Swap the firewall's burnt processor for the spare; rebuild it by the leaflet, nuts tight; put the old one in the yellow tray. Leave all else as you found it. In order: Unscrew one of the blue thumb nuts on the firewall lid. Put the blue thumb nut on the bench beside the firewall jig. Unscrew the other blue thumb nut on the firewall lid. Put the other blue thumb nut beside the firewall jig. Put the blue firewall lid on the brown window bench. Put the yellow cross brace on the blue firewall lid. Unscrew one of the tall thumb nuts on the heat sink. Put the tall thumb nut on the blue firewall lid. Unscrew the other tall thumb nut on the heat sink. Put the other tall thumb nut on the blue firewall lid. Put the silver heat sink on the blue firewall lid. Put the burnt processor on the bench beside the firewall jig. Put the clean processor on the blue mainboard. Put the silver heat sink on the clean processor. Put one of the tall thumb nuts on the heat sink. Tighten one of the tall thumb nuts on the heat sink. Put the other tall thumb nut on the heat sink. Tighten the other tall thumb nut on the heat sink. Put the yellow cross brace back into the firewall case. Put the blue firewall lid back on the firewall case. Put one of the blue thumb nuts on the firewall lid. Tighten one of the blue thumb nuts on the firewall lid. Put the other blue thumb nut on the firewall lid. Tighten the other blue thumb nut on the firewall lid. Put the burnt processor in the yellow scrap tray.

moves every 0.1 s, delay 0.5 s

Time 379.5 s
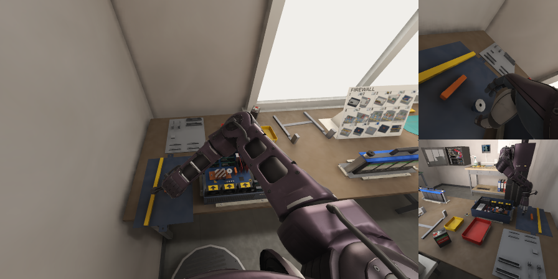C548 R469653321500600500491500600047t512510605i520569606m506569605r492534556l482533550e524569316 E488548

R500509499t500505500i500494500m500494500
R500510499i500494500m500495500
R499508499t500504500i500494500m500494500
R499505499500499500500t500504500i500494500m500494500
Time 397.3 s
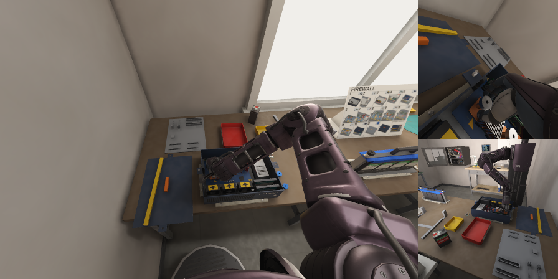C548 R504651332501600499454501589027t512519605i520559605m505560606r492534552l482533548e567564313 E488548

Rr500499501
R499499499t500506500i500494500m500494500
hold
R499499499500501500500t500506500i499494500m500494500
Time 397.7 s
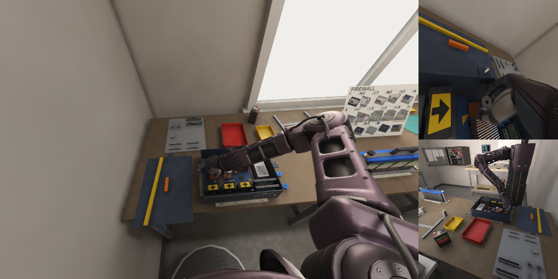C548 R504651332500600501422500562027t513519605i520559605m505560606r492534554l482533549e574565310 E488548

Rt500502499i499498499m500498499
Rt501508498i499496499m500496498r500500499l500500499
Rt501514496i499493498m499494497r500500498l501500498
R499499499500505500500t502516495i499491497m499493497r500500497
R499499499500522500500t502516495i499491497m500492497l501500498
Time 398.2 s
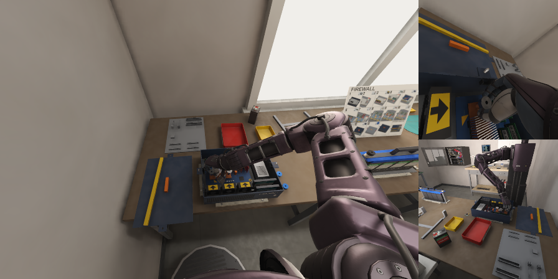C548 R504651332500600500422500563020t513522605i521555606m506556606r492534555l482533550e574565310 E488548

R499499499500539499500r500500498l501500498e498524496
R499499499500547499500r500500498l500500498
R499499499501548500500r500500498l500500498e480525502
R499499499501544500500
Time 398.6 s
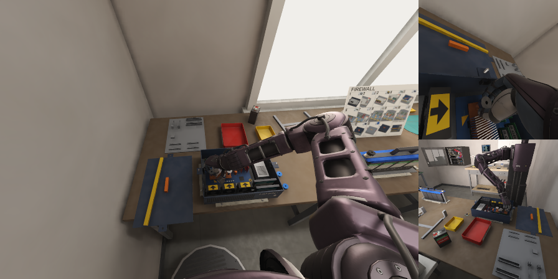C548 R504651332500600500424500565018t512524604i520555606m505554605r492534553l482533548e574565310 E488548

R498499498500539500500r500500498l500500498e470506510
R497500498499539500500e448473524
R498500499500543499500e430452528
R499499500501547498500t505514496i498491497m499492497r499501499l500501499e429458518
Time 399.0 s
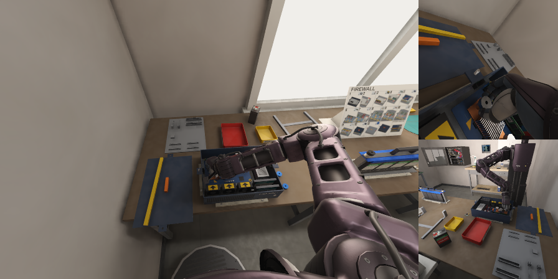C548 R504651332500600499475501597017t511524604i521554605m506554605r492533551l483533546e571576309 E488548

R500498500501549498500e442473507
R500499500500541499500e460487501
R499499500500523500500
Rt505515496r500501499l500501499
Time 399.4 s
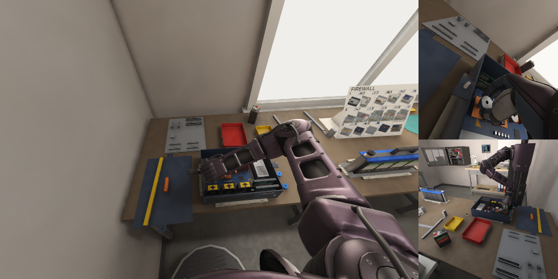C548 R504651332499600499533501594017t510525604i521555605m506554605r492533549l482533544e551568316 E488548

Rt505513496i498492498m500494498
Rt504511497i499493499m500496499r500501499
Rr500501499l500501500
R499499499t503509498i499494499m500497499
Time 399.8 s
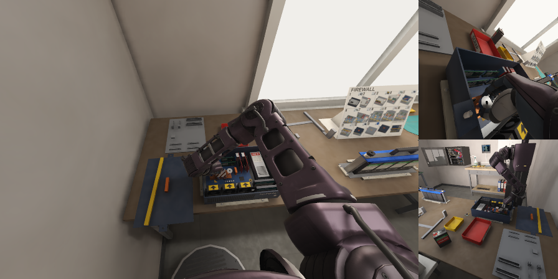C548 R505652332500600499577500563017t511524604i520554605m505554605r491534548l482534544e535562318 E488548

Rt501504499i499498499m500498499
R499499500500497500500t500499500i499501500m500501500r500499500l500499500
R499499500500482500500t500497500i500503500m500503500e502493501
R499499500500464500500t500496500i500504500m500504500
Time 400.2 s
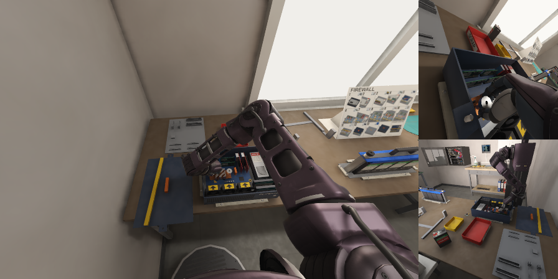C548 R504652332500600500578500563018t512524604i521555606m505554605r492536547l482535543e534562318 E488548

R500500498500454500500
R500500497500451500500m500502500r500500501l501500501e538501499
R500500498500451500500r500500503l500500502e555513495
R500500499500451500500t501500500m500501500r500501504l500499502e563517490
R500500499500452500500r500499505l501499505e560517485
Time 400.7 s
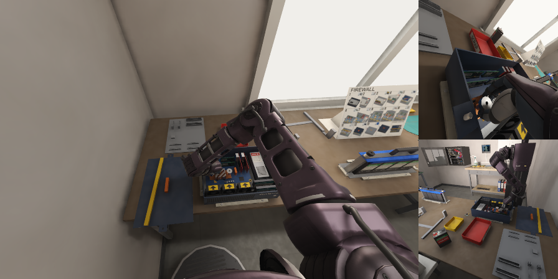C548 R504651333500600500566500576023t512521605i520557606m505557605r492535547l481534543e536559319 E488548

R500499499500451501500r500499503l501500503e554513482
R500499499500451501500r500500502l500500502e544509482
R500499500500454501500r500500502l500500501e531503486
R500499501501470501500l500500501
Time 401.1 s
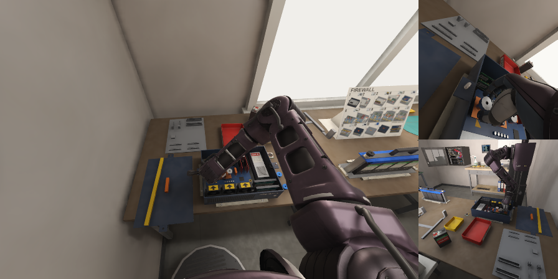C548 R504652332501600499500501600028t512519604i520560606m505559605r492535549l481534544e555562317 E488548

R499499501501488501500r500500502l500500501
R499500500500498500500l500500501
R499500500r500500501
hold
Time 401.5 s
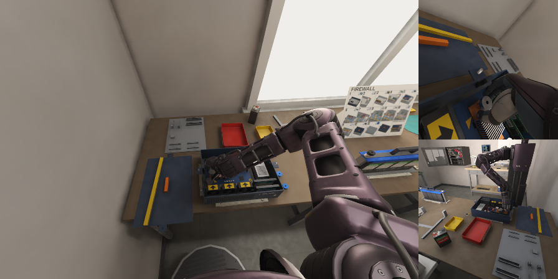C548 R504651332501600500435501576028t513519604i520560606m505559605r492534553l482533548e573565310 E488548

Rt500505500i500493500m500495500l501499501
hold
Rt500505500i500492499m500495500
Rt500499500i500498499
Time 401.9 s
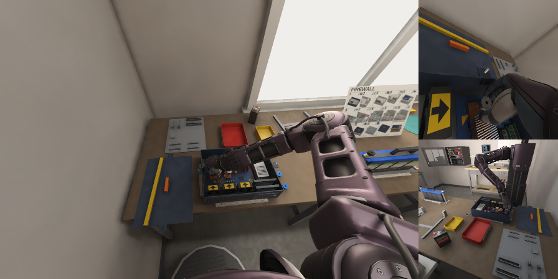C548 R504651332501600501422500563028t513519604i520560606m505559605r492534555l482533549e574564310 E488548

R499500499500501500500t500505499i499495499m500497499
Rt501512497i498493498m500495498r500500498l500500498
R500499499500503500500t501514496i498492498m500494497
R500499499500518500500t501511497i499494498m500496498r500500497l501500498
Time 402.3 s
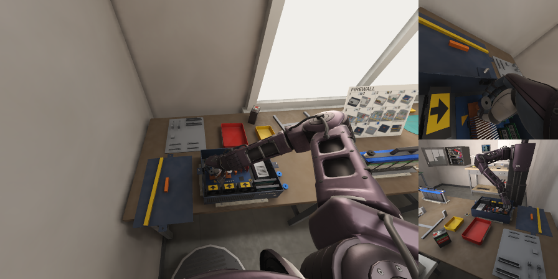C548 R504651332500600500422500563020t513522605i521555606m505555606r492534555l482532550e574564310 E488548

R499500499500536500500i499493498l501500498
R500499499500546500500r500500498
R500499499500549500500t502511497m500495498r500500498l500500498e482524502
R499500499500545500500t503512497i499492498m500494498r500500498l500500498
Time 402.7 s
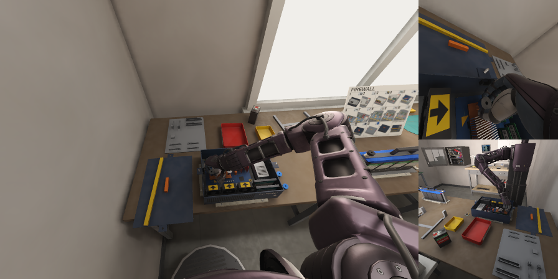C548 R504651332500600500423500564018t512523604i520554606m505554605r492534554l482532549e574565310 E488548

R499500499500540499500t502510497i499493498m500495498r500500498e471509509
R498500498500539499500t503513497i498492498m500494498r500500498l500501498e452478522
R498500498500543499500t503514496i498491497m500493497r500500498e432457527
R500499500500548499500r500501498e428455520
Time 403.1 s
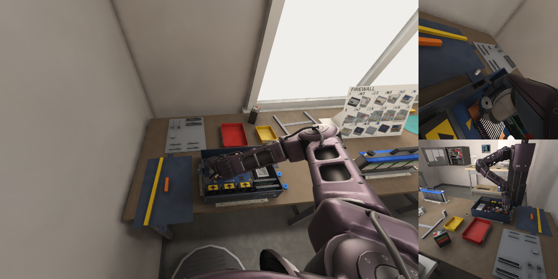C548 R504651332500600499473501596018t512523604i520554606m505555605r492534552l483533546e571575309 E488548

R500499500500549498500l500501499e439471508
R500498500500542499500t504513496e458483502
R500499499500524499500
Rr499501499l500501500
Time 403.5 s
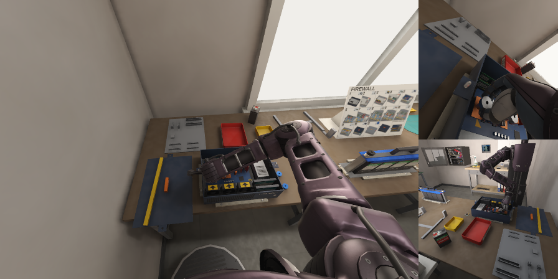C548 R504651332499600499532501595017t511524604i521554606m505555605r492534549l482533544e552569316 E488548

R500499500500501500500t503512497i498492498m500494498
Rt503509498i498493498m500496499
R499499499t502506499i499496499m500497499
R499498499t500501500i500499500m500499500
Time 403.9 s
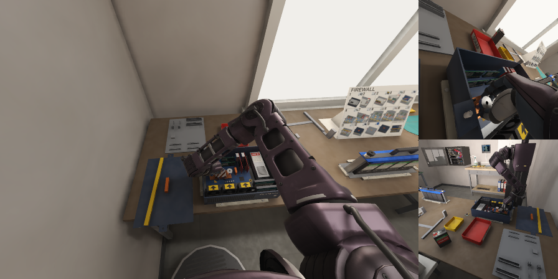C548 R505651332500600500577500564017t512524604i521554606m505555605r492534548l482534543e535561318 E488548

R499498499500492500500t500499500i500502500m500502500
R499499499500474500500t500497500i500504500m500504500
R499499499500459500500t500497499e510486501
R500499499500452500500e526490501
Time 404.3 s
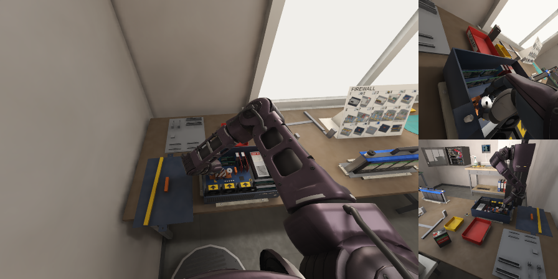C548 R504651332500600500578500563018t512523604i521554606m505555605r491535547l482535543e534561318 E488548

R500500498500451500500t500499500i500503500r500500501l500499501e545506498
R500500498500451500500r500499504l500500502e559517493
R500499499500451501500i499501500r500499503l500498504e560515488
R500500499500451501500m500501500r500499505l500499502e559516483
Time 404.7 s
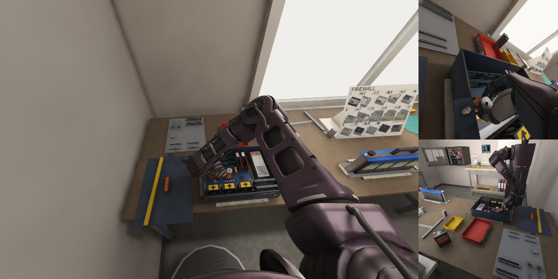C548 R504651332500600500553500585025t512520604i521557606m505558605r491535547l482535543e537558319 E488548

R499499499500451501500l501498503e551514481
R500499500500451500500r500500504e539508483
R500499501501458501500i500500499r500500502l501499502e524501489
R499499501501477502500
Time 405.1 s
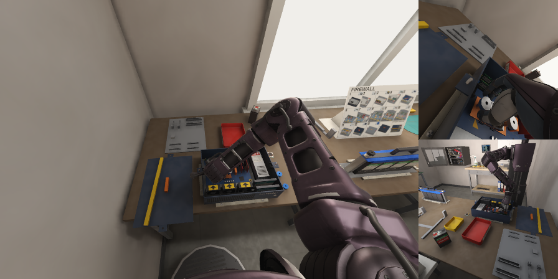C548 R504651332501600499485501599028t512519604i521560606m505559605r491534550l482534545e557562316 E488548

R499499500500493501500r500500501l500500501
hold
hold
Rt500505500i500496500m501495500l500501501
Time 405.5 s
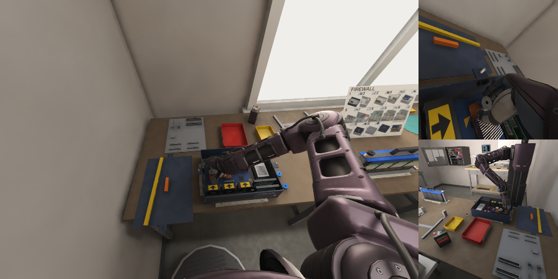C548 R504651332501600500426501568028t512519604i520559606m505560605r491534555l482532548e573565310 E488548

R499501499
Ri500496500m500495500
Rt500499500i500496500m500495500
Ri500496500m500499500
R500500499500504500500t501501499i500501500m500499499
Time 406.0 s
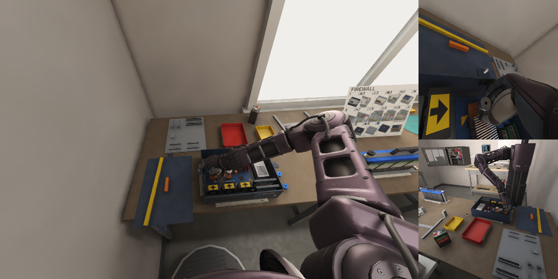C548 R504651332500600500422500563027t512519604i520559605m505560605r491534556l482532549e574564310 E488548

R500500499500520500500t501509498i499499499m500497498r500500499l500500499
R500500499500538499500t501513497i499497499m499494498r500500497l501500498
R500499499500547499500t501511498i499496499e491527498
R499499499500548500500i499495499m500493498l501500498
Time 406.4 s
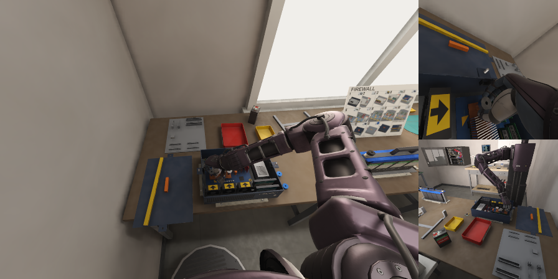C548 R504651332500600500422500563021t512520605i520554605m506555606r491534556l482533550e574564310 E488548

R499500500501544500500t501511497i499494498m500492497r500500498l501500498e477520504
R499500499501540499500t501510498i500495499m500493498r500500498e470507510
R498500498500540499500t501513497m499492497r500500498l500500498e450476523
R499500498500544499500t501514496i499494498r500500498l500500498e432455527
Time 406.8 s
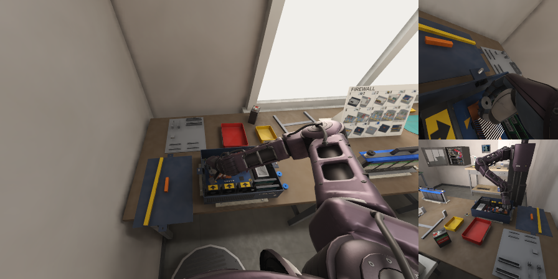C548 R504651332500600499458501591019t513523604i520555605m505555606r492534553l482533548e573573309 E488548

R500499500500547499500t502512496m500490496r500500498e429455519
R501499500500548499500r500500498l500500498e442470508
R501499500500541499500r500501498l500501498e461484502
R500499499500523499500
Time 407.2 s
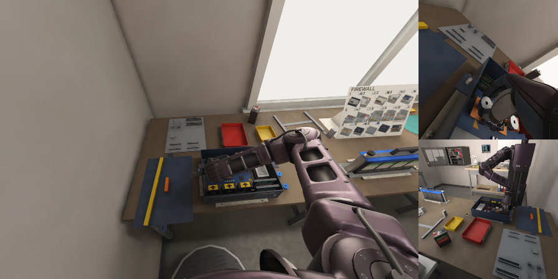C548 R504651332499600499518501598018t512524604i520555605m505556606r492534551l483533546e559574313 E488548

Rt501511497i499495499m499492497r500501499
Rt501509498i499497499m499493498r500501499l500501499
hold
Rr500501499
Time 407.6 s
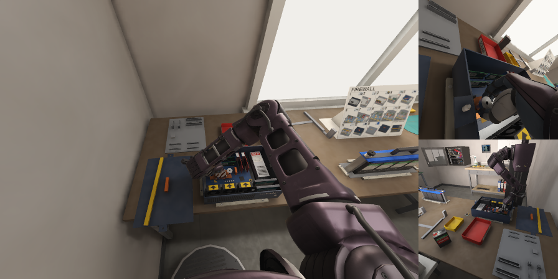C548 R505651332500600500574500567018t512524604i520554605m506555605r492534549l482533544e536561318 E488548

Rt500507498m500495498
Rt500503499i500499500m500498499
R500499499500497500500t500499500i500501500m500501500r500499500
R500499499500482500500t500497500i500503500m500503500
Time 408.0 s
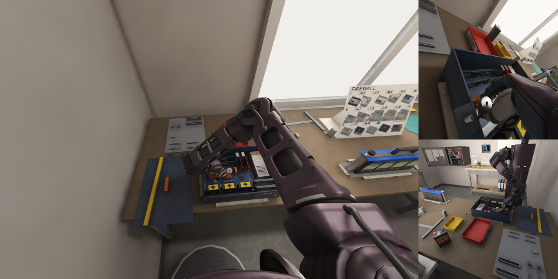C548 R504650332500600500578500563019t513523604i520554605m505555606r492535547l482535543e534561318 E488548

R500499499500464500500t500497500i500503500m500503500e508487501
R500499499500454500500m500503500e518487501
R499500498500451500500e537501499
R499500498500451501500m500502500r500500503l500499501e556513495
R500500499500452501500i500501500r500499503l500498504e561517490
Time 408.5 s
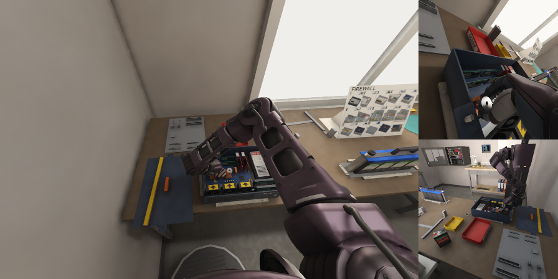C548 R505650332500600499575500566021t513522604i520555605m505556606r492535547l482535542e536560318 E488548

R500500500500451501500r500499506l500499503e560516485
R499499500500451501500i500501500l501499505e554513482
R500499500500451500500e544510482
R500499500501453501500r500500502l500500503e531504486
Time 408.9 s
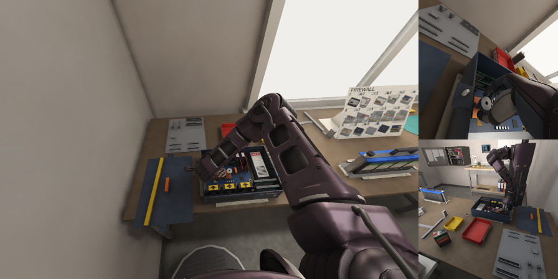C548 R504652332501600499518501598026t513519604i520558605m505559606r492535547l482535542e549561318 E488548

R500498500501469501500i500501500
R499498501500487501500l500500501
Rr500500501
hold
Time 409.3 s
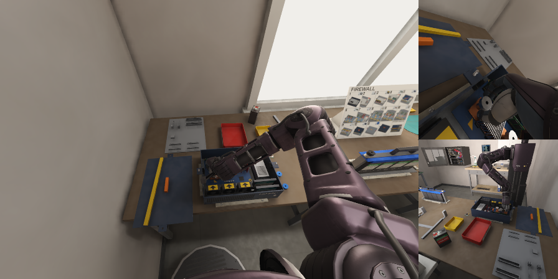C548 R504651332501600499450501587028t513519604i520559605m505560606r492533553l482533547e570565312 E488548

Rt500504500i500497500m500494499
Ri500496500
R499500499m500495500
R499500499500501500500t500498500i500496500m500496500
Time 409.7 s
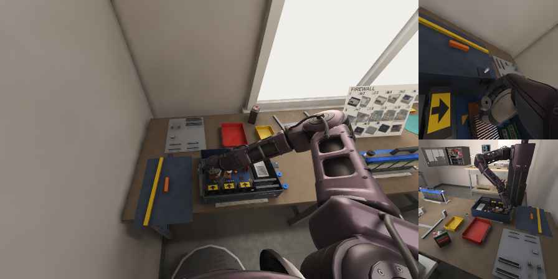C548 R504651332500600500422500562028t513519604i520560605m505560606r492533555l482533550e573564310 E488548

Ri500496500m500501500
Rt500499500i500496500
R499500499500503500500t500505499i500499499m500497499
R499500499500518500500t501510498i499498499m500494498r500500498l500500498
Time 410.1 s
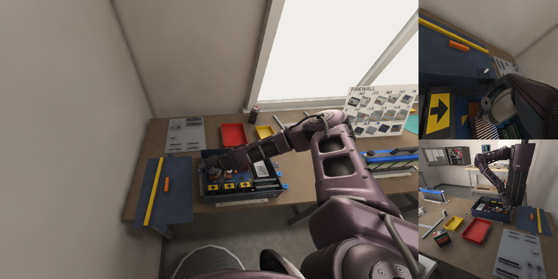C548 R504651332500600500422500563022t513521604i520557605m505555605r492533555l482533550e573564310 E488548

R500500499500536500500t501507499m500496499
R500500499501547500500t501507499m500496499r500500497l501500498
R499500499501548499500t501508498i500496499m500495498l501501498e483526501
R499500499501544499500t501509498m500494498r500500498
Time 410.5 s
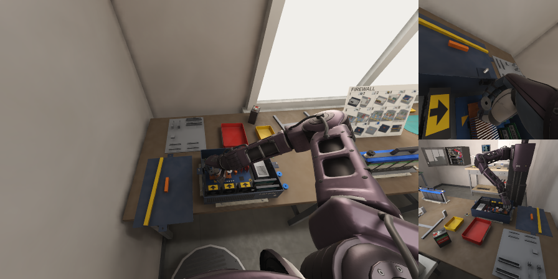C548 R504651332500600500423500564022t513520604i520554605m505556605r492533555l482533550e574564310 E488548

R499500499500540500500t501511498i499495499m500493498r500500498l500500498e472510508
R498500498499539500500t502513497i499494499m500492497r500500498l500500498e452478522
R499500498500543499500r500500498e432455528
R500500500500548498500t502511497i499493498m499490496r500500498l500500498e427456520
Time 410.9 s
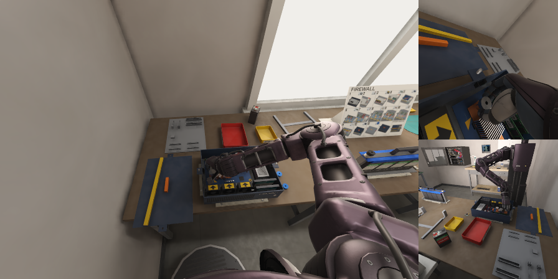C548 R504651332500600500465500594019t513522604i519554605m505554605r492533553l482533548e571575309 E488548

R500499500500549498500r499501498l500501498e440469509
R500499500500542499500i499494498e456485502
R500499499500524500500
hold
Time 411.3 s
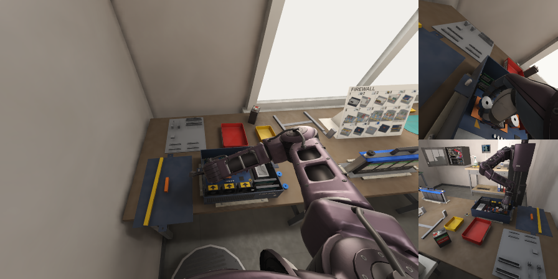C548 R503651332499600499524501597018t512524604i520554605m506555605r492533550l482533545e552569316 E488548

Rm500492497r500501499l500501500
hold
Rt501507498i499497499m500495498
Rt500501500i500499500m500499500r500499501l500499500
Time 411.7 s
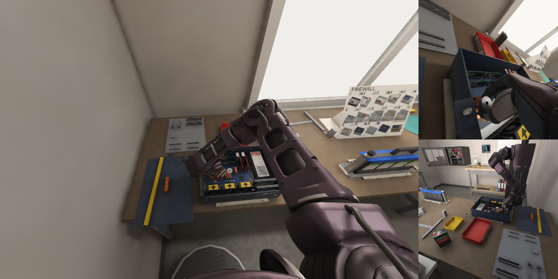C548 R505651332500600500576500565018t512523604i520554605m505554605r491534548l482534543e535561318 E488548

R499499499500492499500t500498500i500502500m500502500
R499499499501474499500t500497500i500504500m500504500e504491501
R500500499501459500500t500497500
R500500499500452500500e527492501
R500500498499451500500i500501500m500502500r500500502l501499502e545505498
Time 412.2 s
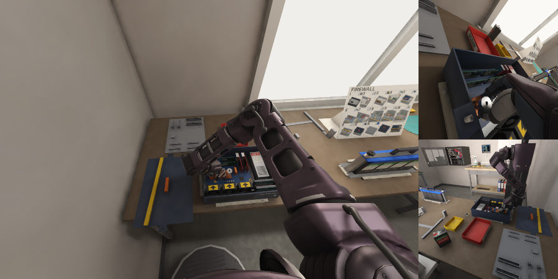C548 R504651332499600499578501563019t513522604i520554605m505554605r492535547l482535543e535562318 E488548

R500499498499451500500i500501500r500500503l500499503e559514493
R500499499500452501500i500501500r500499503e561516488
R499499500500452501500i500501500r500501504l500499504e556514484
R499500500500451501500r500501503e552512481
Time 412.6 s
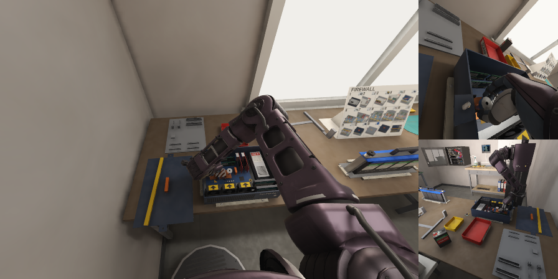C548 R505651332500600500545500589026t513519604i520558605m505558605r492534548l482534543e540558319 E488548

R500500500500451501500r500501503l501500503e540507483
R500499500501459501500e524502489
R499498501501477501500
hold
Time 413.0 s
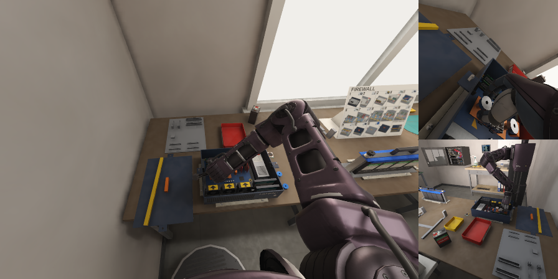C548 R504651332501600499477501597028t513519604i520559605m505560605r492533551l482533546e563563314 E488548

R499500500500499500500
hold
hold
Rt500505500i500496500m500495500
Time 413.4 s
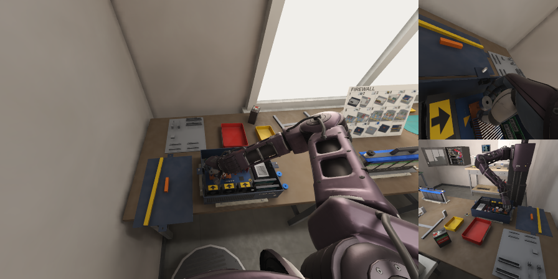C548 R504651332500600500424500565028t513518604i520559605m505560605r492534555l482533550e573565310 E488548

R499499499500501500500
Rt500505500i500496500m500495500
Rt500499500i500496500m500495500
Ri500496500m500499500
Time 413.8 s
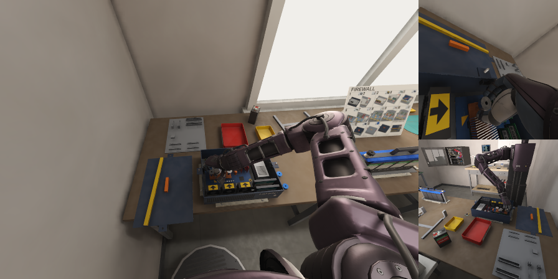C548 R504651332500600500422500563028t513518604i520559605m505560605r492534555l482533550e574565310 E488548

R500500499500504500500t500505499i500499500m500499499
R500500498500520500500t501512497i499498499m500497498r500500499l500500499
R500500498500538500500t502516496i499496498m500494497r500500498l500500498
R499500499500547500500t502512497m500494498e490528498
R499499500500548500500t502512497i499494498r500500498l501500498
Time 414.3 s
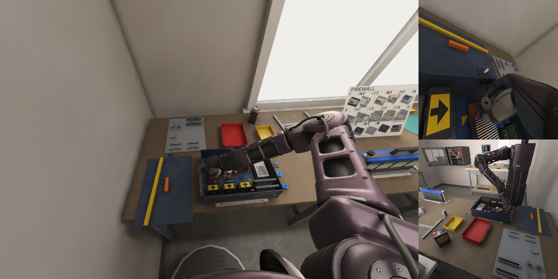C548 R504651332500600500423500563021t512520605i520555605m505554606r492534555l482533550e574565310 E488548

R498499499500545500500t502513496i499493498m499493497r500500498l501500498e476519505
R498500499500541500500t503514496r500500498e467506511
R497500498500541499500r500500498l500500498e447474524
R498500499500545499500r500500498l500500498e428455527
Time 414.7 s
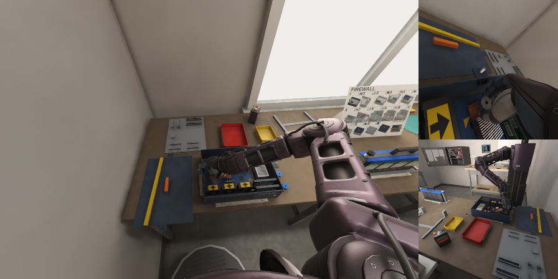C548 R504651332500600500450500587018t512524604i520555605m505554605r492534554l482533548e573573309 E488548

R499499500501548498500i499492498m500492497r500500498e429457518
R500498500501549499500e443473507
R500499500500539499500m500493498r500501498l500501499e461487501
R499499500500520500500
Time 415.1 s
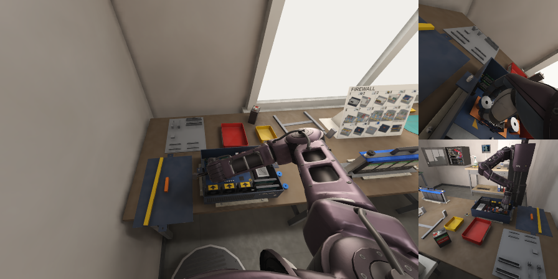C548 R504651332499600499512501599018t512524604i520555605m505554605r492534551l483533546e558574314 E488548

R499499500500506500500
hold
R499499500r499501499l500501499
Rt501507498i499496499m500497499r500500499
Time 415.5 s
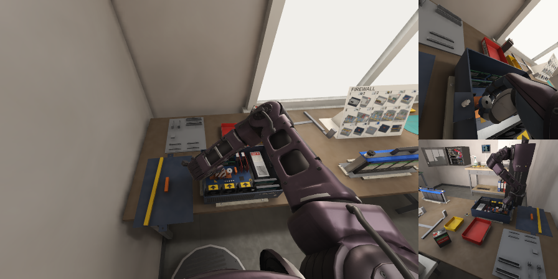C548 R505651332500600500571500571018t512524604i520555605m505554605r492534549l482533544e536562318 E488548

Rt500501500i500501500m500499500r500499500l500500501
R500499500500489500500t500498500i500502500m500502500r500500501l500499501
R499499500500470500500t500497500i500504500m500504500e506490501
R500499499500456500500i500503500
